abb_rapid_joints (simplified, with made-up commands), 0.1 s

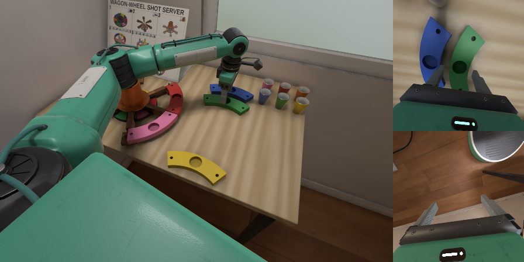R joints 30 117 -29 131 -70 78 -154, 337 -470 968, 0 0 -100, 0 100 0, 110. L joints 79 38 -77 83 80 -94 142, 675 240 847, 1 0 -100, -99 -15 -1, 70. Torso joints 532. Base. Head 32 50. Camera 119 39 1318, 54 33 -77, 52 -85 0
T_ROB_R: MoveAbsJ [30.3,116.6,-29.2,131.5,-70.1,78.0,-154.0], v10, fine, tool0;
T_ROB_R: g_MoveTo 110.0;
T_ROB_L: MoveAbsJ [78.7,38.3,-77.4,83.5,80.2,-93.8,142.4], v10, fine, tool0;
T_ROB_L: g_MoveTo 69.7;
Set_torso [531.6];
Set_base [0.0,0.0,0.0];
Set_head [31.5,50.4];

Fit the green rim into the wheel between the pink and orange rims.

T_ROB_R: MoveAbsJ [30.3,116.6,-29.1,131.5,-70.1,78.0,-154.0], v10, fine, tool0;
T_ROB_L: MoveAbsJ [78.1,38.3,-79.0,83.9,80.1,-92.0,142.5], v80, fine, tool0;
